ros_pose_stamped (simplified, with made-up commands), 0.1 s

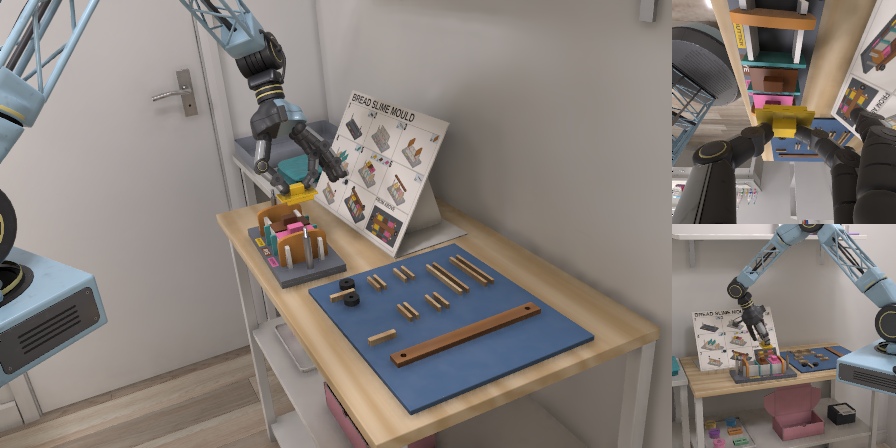R 707 -25 171, -23 -38 -89, 84 -54 2, 25, tips 0 -25 175, 30 95 176, 0 23 177, -30 95 176. Camera -215 -858 633, 71 57 -42, 58 -81 -11
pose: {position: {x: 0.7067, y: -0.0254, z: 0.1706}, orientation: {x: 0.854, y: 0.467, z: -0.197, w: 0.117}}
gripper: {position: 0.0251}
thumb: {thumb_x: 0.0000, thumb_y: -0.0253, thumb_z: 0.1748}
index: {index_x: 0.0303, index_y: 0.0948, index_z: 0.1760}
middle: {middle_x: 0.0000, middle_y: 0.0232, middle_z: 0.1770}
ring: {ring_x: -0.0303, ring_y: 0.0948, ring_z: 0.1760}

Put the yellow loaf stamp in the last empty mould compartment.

pose: {position: {x: 0.7203, y: 0.0144, z: 0.1614}, orientation: {x: 0.855, y: 0.465, z: -0.197, w: 0.115}}
gripper: {position: 0.0105}
thumb: {thumb_x: 0.0000, thumb_y: -0.0007, thumb_z: 0.1650}
index: {index_x: 0.0303, index_y: 0.0947, index_z: 0.1760}
middle: {middle_x: 0.0000, middle_y: -0.0131, middle_z: 0.1587}
ring: {ring_x: -0.0303, ring_y: 0.0947, ring_z: 0.1760}
